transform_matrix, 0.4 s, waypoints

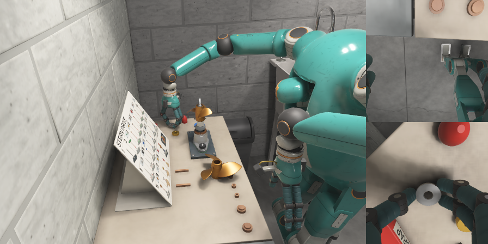R 562 -327 820, 2 1 -100, -82 57 -1, 25, tips 0 -21 145, 12 20 147, -12 21 147. L 276 307 907, 0 0 -100, 0 -100 0, 126, tips 0 75 145, 12 -74 147, -12 -74 147. Base. Camera 535 842 1453, -2 -88 -47, -100 5 -5
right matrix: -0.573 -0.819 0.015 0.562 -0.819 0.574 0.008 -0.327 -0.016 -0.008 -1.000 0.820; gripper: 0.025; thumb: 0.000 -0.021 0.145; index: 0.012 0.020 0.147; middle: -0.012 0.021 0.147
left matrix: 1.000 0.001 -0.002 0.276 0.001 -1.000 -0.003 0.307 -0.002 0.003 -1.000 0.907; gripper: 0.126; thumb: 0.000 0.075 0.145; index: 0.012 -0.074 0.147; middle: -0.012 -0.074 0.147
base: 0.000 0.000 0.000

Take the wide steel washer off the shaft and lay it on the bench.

right matrix: -0.574 -0.819 0.015 0.562 -0.819 0.574 0.008 -0.326 -0.016 -0.008 -1.000 0.817; gripper: 0.010; thumb: 0.000 -0.017 0.144; index: 0.012 0.016 0.145; middle: -0.012 0.017 0.145
left matrix: 1.000 0.001 -0.003 0.276 0.001 -1.000 -0.003 0.307 -0.003 0.003 -1.000 0.907
